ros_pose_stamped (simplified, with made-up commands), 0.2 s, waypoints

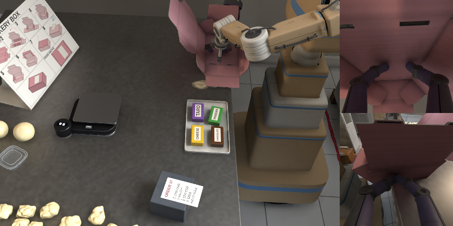R 334 -215 49, 23 91 -33, 97 -25 0, 0, tips 0 -6 145, 0 4 146. L 383 -37 17, 1 -58 -81, 100 -1 1, 31, tips 0 26 144, 0 -21 144. Base. Camera 538 1418 1114, 3 -69 -72, -100 -5 2
right_pose: {position: {x: 0.3344, y: -0.2149, z: 0.0493}, orientation: {x: -0.643, y: -0.501, z: -0.458, w: 0.354}}
right_gripper: {position: 0.0000}
right_thumb: {thumb_x: 0.0000, thumb_y: -0.0061, thumb_z: 0.1453}
right_index: {index_x: 0.0000, index_y: 0.0040, index_z: 0.1464}
left_pose: {position: {x: 0.3826, y: -0.0369, z: 0.0167}, orientation: {x: 0.677, y: 0.670, z: -0.212, w: 0.221}}
left_gripper: {position: 0.0311}
left_thumb: {thumb_x: 0.0000, thumb_y: 0.0263, thumb_z: 0.1444}
left_index: {index_x: 0.0000, index_y: -0.0214, index_z: 0.1441}
base: {forward: 0.0000, left: 0.0000, turn_left: 0.000}

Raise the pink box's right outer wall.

right_pose: {position: {x: 0.3611, y: -0.1745, z: 0.0589}, orientation: {x: -0.627, y: -0.555, z: -0.408, w: 0.363}}
right_thumb: {thumb_x: 0.0000, thumb_y: 0.0009, thumb_z: 0.1412}
right_index: {index_x: 0.0000, index_y: -0.0090, index_z: 0.1394}
left_pose: {position: {x: 0.3784, y: -0.0341, z: 0.0072}, orientation: {x: 0.676, y: 0.672, z: -0.215, w: 0.212}}
left_gripper: {position: 0.0385}
left_thumb: {thumb_x: 0.0000, thumb_y: 0.0286, thumb_z: 0.1456}
left_index: {index_x: 0.0000, index_y: -0.0270, index_z: 0.1462}
base: {forward: -0.0001, left: -0.0007, turn_left: 0.000}
